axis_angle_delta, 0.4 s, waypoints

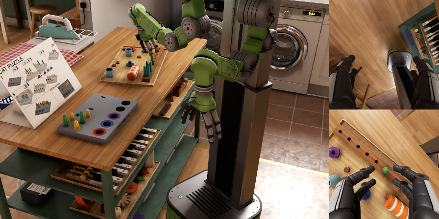R 33 -571 114, -33 1 -94, 8 100 -2, 41, tips 18 -29 146, 18 28 147, -18 28 146, -18 -28 147. L 423 309 226, 0 0 -100, 0 -100 0, 126, tips 18 74 147, 18 -74 147, -18 -74 147, -18 74 147. Base. Camera 1209 1157 1016, -51 -68 -53, -81 59 1

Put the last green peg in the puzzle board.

right position: -2.1 0.3 -0.4; rotation: 0.38 0.22 -0.90 3.3; gripper: 4.1; thumb: 0.0 0.0 0.0; middle: 0.0 0.1 0.0; ring: 0.0 0.0 0.0
left position: 0.0 0.0 0.0; rotation: -0.04 1.00 -0.04 0.1
base: 0.0 0.0 0.0
